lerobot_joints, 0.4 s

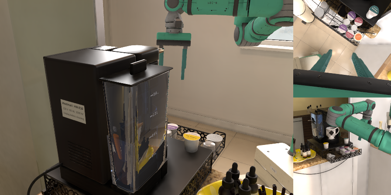R joints -79 107 83 110 83 93 -104, 547 275 213, 8 18 -98, 95 -32 2, 71. Camera 843 1225 490, -19 -92 -35, -98 20 -1
{"j1.pos": -78.9, "j2.pos": 107.0, "j3.pos": 82.7, "j4.pos": 110.1, "j5.pos": 83.1, "j6.pos": 92.5, "j7.pos": -103.8, "grip.pos": 56}

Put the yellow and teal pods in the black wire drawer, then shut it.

{"j1.pos": -84.0, "j2.pos": 106.4, "j3.pos": 84.7, "j4.pos": 104.9, "j5.pos": 89.3, "j6.pos": 90.3, "j7.pos": -91.9, "grip.pos": 56}
